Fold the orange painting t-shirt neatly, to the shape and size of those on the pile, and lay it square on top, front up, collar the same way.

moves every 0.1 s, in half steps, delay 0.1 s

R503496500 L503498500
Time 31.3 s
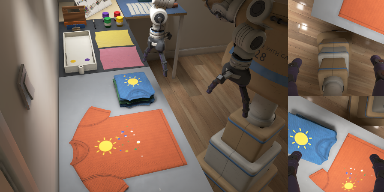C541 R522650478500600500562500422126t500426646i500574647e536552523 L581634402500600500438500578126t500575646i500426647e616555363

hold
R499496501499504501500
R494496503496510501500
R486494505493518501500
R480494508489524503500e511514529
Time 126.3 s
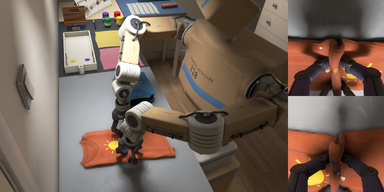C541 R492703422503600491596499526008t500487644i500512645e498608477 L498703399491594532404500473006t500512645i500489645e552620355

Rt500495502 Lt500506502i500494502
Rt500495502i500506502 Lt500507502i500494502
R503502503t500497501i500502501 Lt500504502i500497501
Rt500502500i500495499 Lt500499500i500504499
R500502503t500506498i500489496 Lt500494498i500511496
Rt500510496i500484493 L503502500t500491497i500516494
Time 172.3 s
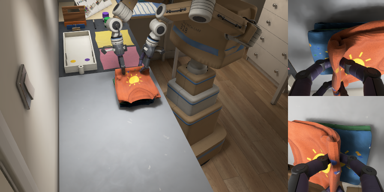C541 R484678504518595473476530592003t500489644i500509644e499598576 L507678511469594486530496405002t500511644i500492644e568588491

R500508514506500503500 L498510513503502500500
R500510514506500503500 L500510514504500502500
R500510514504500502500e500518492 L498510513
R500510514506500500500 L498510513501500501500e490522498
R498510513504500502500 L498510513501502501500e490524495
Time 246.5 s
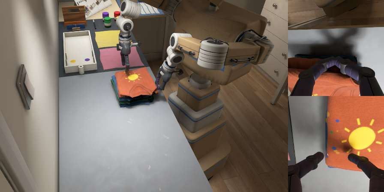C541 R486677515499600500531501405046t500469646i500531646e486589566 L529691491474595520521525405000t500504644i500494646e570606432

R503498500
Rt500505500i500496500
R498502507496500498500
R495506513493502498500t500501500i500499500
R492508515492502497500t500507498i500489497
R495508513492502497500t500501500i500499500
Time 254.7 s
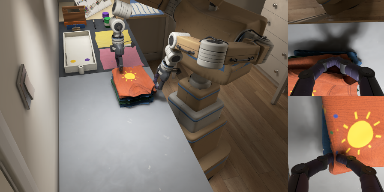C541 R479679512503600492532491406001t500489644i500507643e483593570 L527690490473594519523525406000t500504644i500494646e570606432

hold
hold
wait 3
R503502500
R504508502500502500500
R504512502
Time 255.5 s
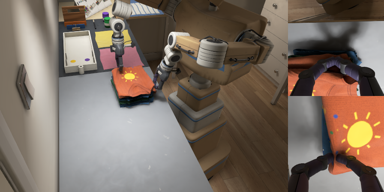C541 R479679512503600492532491406001t500489644i500507643e483593570 L526690490473595518524525406000t500504644i500494646e570606433

R503510503500502500500
R503508503500502500500
R504508502500504500500
R504506502
R504506502
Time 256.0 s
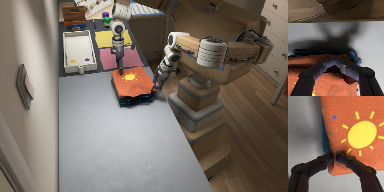C541 R480683513504600492530491405001t500489644i500507643e482595570 L526690490473595518524525406000t500504644i500494646e570606433

R504506502499502501500
R504506502
R504504502500502500500
R504502502
R503502500501502501500
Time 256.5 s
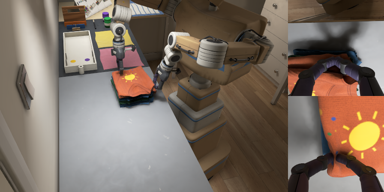C541 R480685513503600491529491405001t500489644i500507643e481597570 L526690490473595518524525406000t500504644i500494646e570606433

R501502501t500525486i500468479
R503500503t500518491i500477487
R503498503t500502499i500497499
R503496503t500490502i500513504
R501496504t500490502i500514504
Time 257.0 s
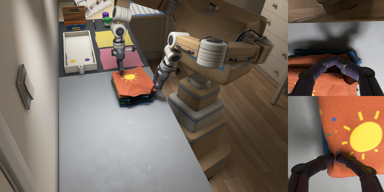C541 R480686514502600492528491404002t500489644i500507643e481597570 L526690490473595518524525406000t500504644i500494646e570606433

R501494504t500484502i500521504
R500494506t500493501i500512502
R500494506t500493500i500514500
R501494507i500510499
R503494506i500504499
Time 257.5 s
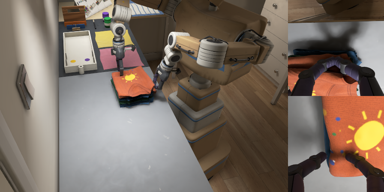C541 R479685515503600492528491404037t500474646i500527647e481597572 L526690490473595518524525406000t500504644i500494646e570606433

R503494506503500500500i500498500
R501492504i500496500
R501492504
R501490501501500501500i500498500
R503490500
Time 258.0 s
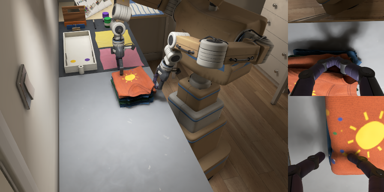C541 R479684516503600493528492404042t500471646i500529647e481596572 L526690490473595518524525406000t500504644i500494646e570606433

R504488499504500502500
R504486502
R503482500504500502500
R503482500504500502500
R504480499504500502500
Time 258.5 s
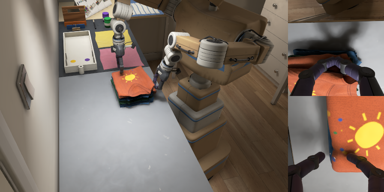C541 R479681516502600495528495404041t500471646i500528647e482594571 L526690490473595518524525406000t500504644i500494646e570606433

R504478499504500502500e512482486
R503478500504500502500
R503478500504500502500
R503486500
R503492500
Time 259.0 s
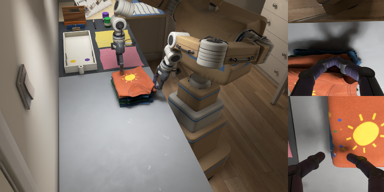C541 R479677516500600499528499404041t500471646i500528647e485590569 L526690490473595518524525406000t500504644i500494646e570606433

hold
R503496500
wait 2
L506496500
L510494502
L511494503
L513494505
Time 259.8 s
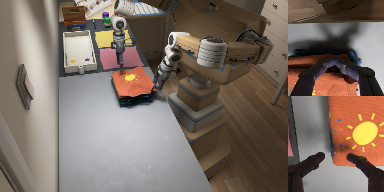C541 R479676516500600499528499404041t500471646i500528647e485590568 L526689490473595518524525406000t500504644i500494646e570606433

L514494503
L514492503
L517492503
L517492503
L517494503
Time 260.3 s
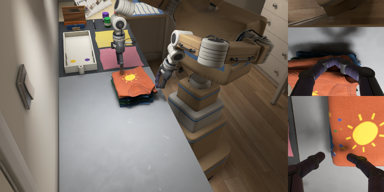C541 R479676516500600499528499404041t500471646i500528647e485590568 L530688491473594518524525406000t500504644i500494646e570605432

L517492503
L518490505497500500500
L521490505496498498500t500476484i500537473
L521490505496498498500t500482489i500530481
L523488503496500498500t500488493i500521488
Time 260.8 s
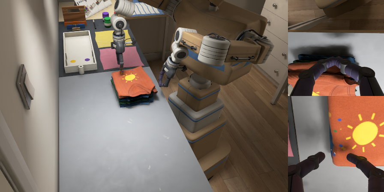C541 R479676516500600499528499404041t500471646i500528647e485590568 L534687492473595517524523406000t500504644i500494646e570603433

L523488503496500498500t500495497i500512495e501480510
L525488504494498497500t500501499i500502499
L525488504493498498500i500501499
L524488502493498498500
L517492500t500499499
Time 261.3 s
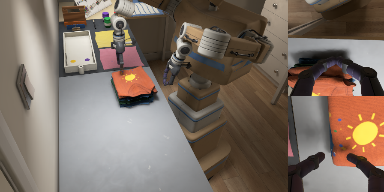C541 R479676516500600499528499404041t500471646i500528647e485590568 L539684492474596513525520405000t500507645i500494646e570598437

hold
hold
Lt500502501i500499501
Lt500500499i500498501
Lt500496501i500495504
Lt500478498i500492507
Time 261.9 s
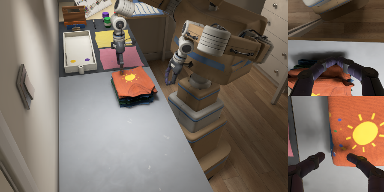C541 R479676516500600499528499404041t500471646i500528647e485590568 L541683492475596510526517405000t500508644i500492647e570596438

Lt500462491i500499507
Lt500461486i500501505
Lt500471485i500507502
Lt500481487i500518498
Lt500489491i500510500
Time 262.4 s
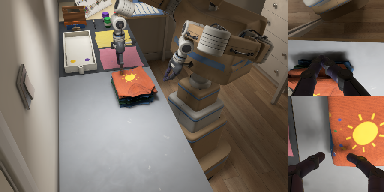C541 R479676516500600499528499404041t500471646i500528647e485590568 L541683492475596510526517405000t500479643i500470657e570596438

Lt500495494i500517496
Lt500504498i500521484
Lt500516501i500518466
Lt500518501i500513457
Lt500515502i500512462
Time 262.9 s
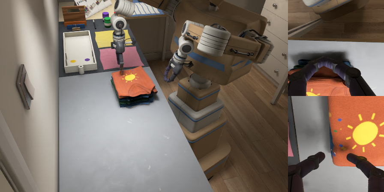C541 R479676516500600499528499404041t500471646i500528647e485590568 L541683492475596510526517405000t500487640i500476643e570596438

Lt500509500i500503481
Lt500504500i500496497
Lt500503501i500498497
L503498500500498500500t500503503i500501496
L501498501501490499500t500500502
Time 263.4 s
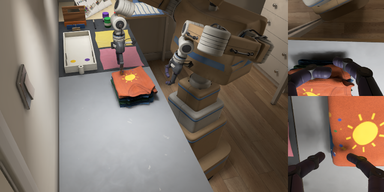C541 R479676516500600499528499404041t500471646i500528647e485590568 L541683492475596510526517405000t500503644i500486612e570596438

L501498501503480497500t500498501
L500498500504474496500i500501499
L497498500506474497500i500501499
L497498500506472497500t500499500i500501499
L500498500506472497500
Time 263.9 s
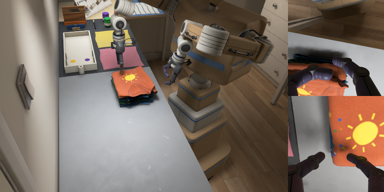C541 R479676516500600499528499404041t500471646i500528647e485590568 L540683493476597509544519412000t500501646i500487609e569597439

L500500500506474497500t500499500i500501499
L497500500504474499500
L496500498504472499500i500501500
L496500498506472500500
L497500500507474499500
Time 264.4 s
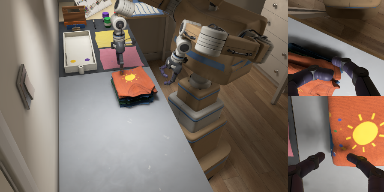C541 R479676516500600499528499404041t500471646i500528647e485590568 L539684492476597507565522427000t500500646i500488608e568598440

L497500500506474500500
L496500498506474500500
L496500498506472500500
L496502498507470502500
L496502498507468502500
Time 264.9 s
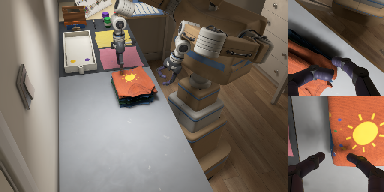C541 R479676516500600499528499404041t500471646i500528647e485590568 L537685492474596507580525446000t500500646i500489608e568599440

L494502497507468502500e499504501
L493502498507470502500
L492504497507470502500
L492504497507470502500
L492502497506474503500
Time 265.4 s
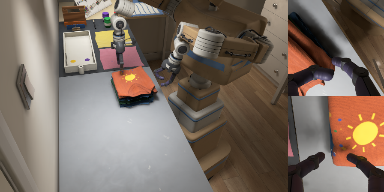C541 R479676516500600499528499404041t500471646i500528647e485590568 L535686491472596505592528472000t500500646i500489608e567601440

L493502498506478503500
L493502498504484502500
L492500497501488501500
L490500498501492501500
L490500498500494500500
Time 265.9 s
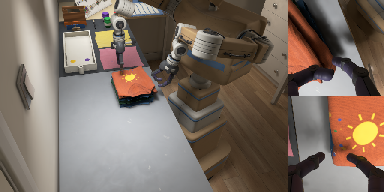C541 R479676516500600499528499404041t500471646i500528647e485590568 L532687491470595504595530489000t500500646i500489608e566602441

L492500497500496500500
L492498497
L492498497500498503500
L492498497
L492498497500498500500
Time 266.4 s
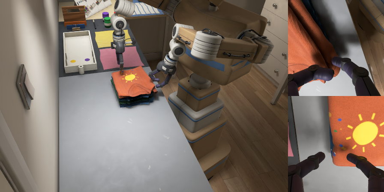C541 R479676516500600499528499404041t500471646i500528647e485590568 L529687490469595503595531491000t500500646i500489608e566603441

L492498497
L494498497
hold
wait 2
L500498500
L496496498
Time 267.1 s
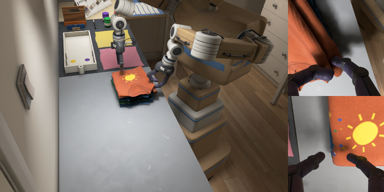C541 R479676516500600499528499404041t500471646i500528647e485590568 L527688490470595503595530492000t500500646i500489608e565603441

L494496497
L493496496
L493498496
L493498498
L493498498
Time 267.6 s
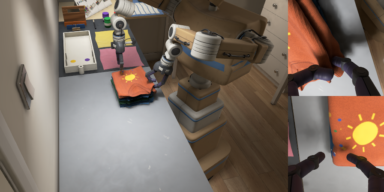C541 R479676516500600499528499404041t500471646i500528647e485590568 L525687489470595503595530492000t500500646i500489608e565604441

L493498498
L494498497
L494498497
L494498497t500499500
L493498498
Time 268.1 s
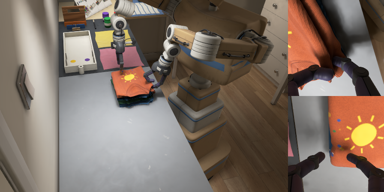C541 R479676516500600499528499404041t500471646i500528647e485590568 L523687488470595503595530492000t500500646i500489608e565604441

L496498498
hold
hold
hold
hold
R504496493500490503500t500505500i500495500
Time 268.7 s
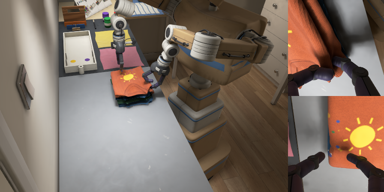C541 R479676516500600499528499404041t500471646i500528647e485590568 L521687488470595503595530492000t500500646i500489608e565604442

R506494486501480504500
R508494482500474506500t500505500i500495500
R508494482498474507500t500505500i500495500
R506496483497474506500t500505500i500495500
R506496483497474506500t500505500i500495500
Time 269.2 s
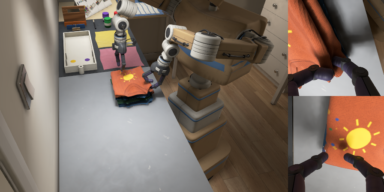C541 R480675512496600499545500411027t500478646i500522647e487589565 L521687488470595503595531492000t500500646i500489608e565604442

R508496482497474506500t500505500i500495500
R508496482497474506500t500505500i500495500
R508496482496474504500t500505500i500495500
R508496482496472504500t500505500i500495500
R508496482494472505500t500505500i500495500
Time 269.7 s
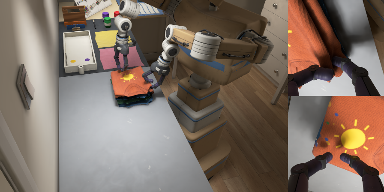C541 R481675508493600494565500424012t500486646i500514647e488588563 L522687488470595503595531492000t500500646i500489608e565604442

R508496482494474505500t500505500i500495500
R506496480496474504500t500505500i500495500
R506498480496474504500t500505500i500495500e506496492
R508498482496472504500i500495500
R508496482493472504500t500507496i500489495
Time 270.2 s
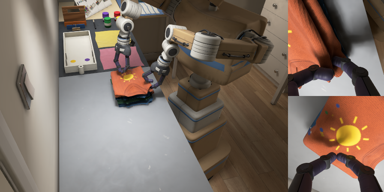C541 R482675502491599488581501442000t500493646i500508647e489587562 L521687488470595503595531492000t500500646i500489608e565604442

R509496480493472504500t500518490i500474485
R509498480493470504500t500513493i500481490
R509500478491468503500t500506498i500492497
R508502476491466503500t500502499i500496498
R509502475491464503500i500496498
